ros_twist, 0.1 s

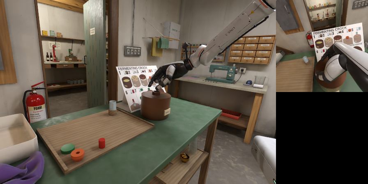R 624 -219 185, 46 52 -72, 75 -66 0, 32, tips 21 29 176, 21 104 178, 9 61 103, -14 56 89, -31 57 81. Camera 418 526 341, 36 -90 -25, -92 -38 5

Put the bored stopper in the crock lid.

twist: {linear: {x: 0.059, y: 0.228, z: -0.015}, angular: {x: -0.01, y: 0.01, z: 0.33}}
gripper: {position: 0.033}
thumb: {thumb_x: 0.000, thumb_y: 0.000, thumb_z: 0.000}
index: {index_x: 0.000, index_y: 0.000, index_z: 0.000}
middle: {middle_x: 0.000, middle_y: 0.005, middle_z: 0.017}
ring: {ring_x: 0.001, ring_y: -0.011, ring_z: 0.008}
little: {little_x: 0.006, little_y: 0.000, little_z: 0.013}
